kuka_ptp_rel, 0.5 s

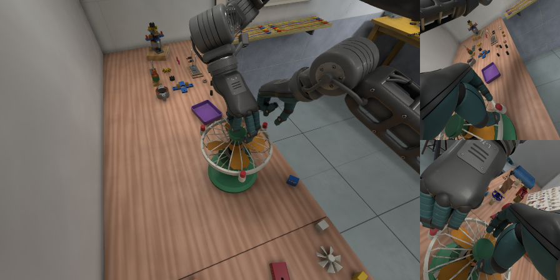R joints 33 28 -53 108 68 -77 -41, 390 3 210, -1 -1 -100, -17 99 0, 53, tips 15 14 124, 24 83 125, 6 82 125, -10 40 65. L joints 18 35 -58 132 40 -70 -5, 287 -8 203, 0 -1 -100, -25 97 -1, 13, tips 15 -27 124, 15 -67 125, 6 -44 74, -10 -40 66. Torso joints 483. Base. Camera 568 296 560, -21 -61 -76, -94 34 -1

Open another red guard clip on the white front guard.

R: PTP_REL {A1 -0.13, A2 -0.08, A3 -0.12, A4 -0.45, A5 -0.10, A6 0.28, A7 -0.39}
R: GRIP(56.9)
R: SET_index({index_x 0.0, index_y -1.0, index_z 0.3})
L: PTP_REL {A1 0.00, A2 -0.53, A3 -0.35, A4 -0.73, A5 -0.40, A6 0.26, A7 -0.13}
